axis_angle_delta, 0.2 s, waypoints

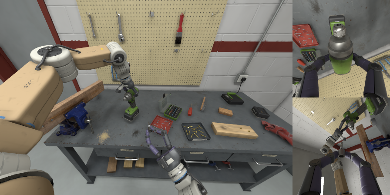R 351 152 282, 46 83 32, -36 50 -79, 11, tips 0 -13 145, 0 14 146. L 574 401 273, 43 13 -89, 4 99 16, 51, tips 0 34 146, 0 -34 147. Camera 100 45 627, 74 38 -55, 45 -89 0

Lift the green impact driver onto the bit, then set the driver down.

right position: 0.0 0.0 0.0; gripper: 0.0; thumb: 0.0 2.5 -1.3; index: 0.0 -3.8 -2.4
left position: -1.7 -4.0 0.8; rotation: 0.05 0.04 1.00 8.0; gripper: 3.6; thumb: 0.0 -2.9 -0.9; index: 0.0 4.5 -2.0
